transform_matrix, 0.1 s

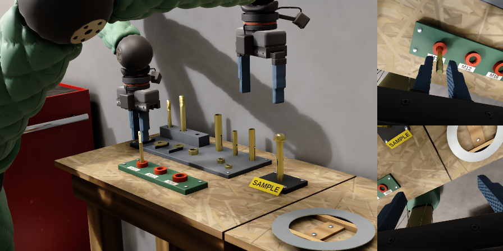R 620 -417 250, 0 0 -100, 0 -100 0, 110. L 515 -17 84, 0 0 -100, 34 -94 0, 22. Camera -20 -1440 506, 41 87 -26, 90 -44 -5
right matrix: 1.000 0.001 -0.002 0.620 0.001 -1.000 0.001 -0.417 -0.002 -0.001 -1.000 0.250; gripper: 0.110
left matrix: 0.939 0.343 0.001 0.515 0.343 -0.939 0.003 -0.017 0.002 -0.003 -1.000 0.084; gripper: 0.022

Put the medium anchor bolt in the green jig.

right matrix: 1.000 0.001 -0.003 0.620 0.001 -1.000 0.002 -0.418 -0.003 -0.002 -1.000 0.249
left matrix: 0.939 0.343 0.001 0.516 0.343 -0.939 0.001 -0.015 0.002 -0.001 -1.000 0.121
